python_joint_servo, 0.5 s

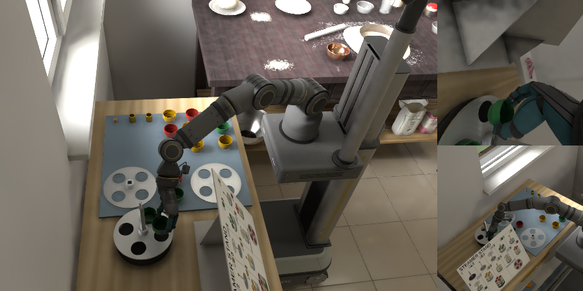R joints -23 58 6 54 40 47 -111, 578 359 107, 39 11 -91, -28 96 0, 45, tips 13 9 104, 18 67 105, 3 67 105. Torso joints 560. Base. Camera 581 995 1095, -15 -68 -72, -99 14 8
arm.servo_j([-0.407, 1.020, 0.104, 0.936, 0.692, 0.815, -1.943])
arm.gripper.move(0.045)
arm.move_thumb(0.013, 0.009, 0.104)
arm.move_index(0.018, 0.067, 0.105)
arm.move_middle(0.003, 0.067, 0.105)
torso.move(0.560)
base.move(0.000, 0.000, 0.000)

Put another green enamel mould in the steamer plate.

arm.servo_j([-0.411, 1.041, 0.109, 0.919, 0.694, 0.806, -1.945])
arm.gripper.move(0.030)
arm.move_thumb(0.014, 0.024, 0.103)
arm.move_index(0.018, 0.058, 0.104)
arm.move_middle(0.004, 0.062, 0.104)
